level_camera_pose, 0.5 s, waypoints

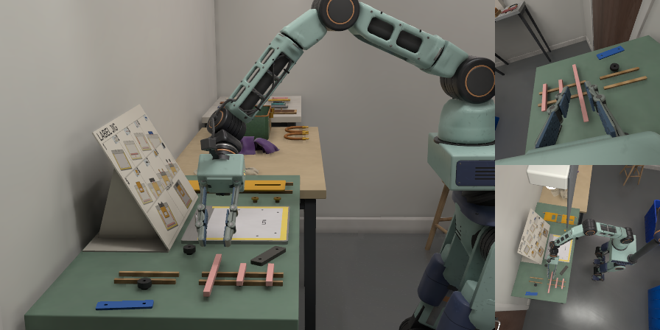R -73 436 1268, -7 63 -77, -100 -1 9, 36. Base. Camera 514, 0 23 97, 100 2 0
R482609567493563423400499509036 B500500500

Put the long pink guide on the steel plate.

R481620560493563423400499508036
